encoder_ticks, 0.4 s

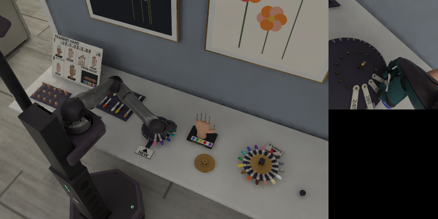R joints -9 113 -72 104 -27 -88 71, 421 -275 39, -1 -4 -100, 100 5 -1, 6, tips 17 32 107, 19 60 108, 6 45 63, -10 43 56, -22 41 51. Torso joints 813. Base. Camera -384 -880 1501, 50 39 -78, 57 -82 -4
1951,3330,1231,3232,1736,1042,2851,6,17,32,107,19,60,108,6,45,63,-10,43,56,-22,41,51,813,0,0,2048

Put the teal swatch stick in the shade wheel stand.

1923,3300,1221,3274,1713,1042,2876,7,17,32,107,18,62,109,6,45,64,-10,42,56,-21,41,51,813,0,0,2048
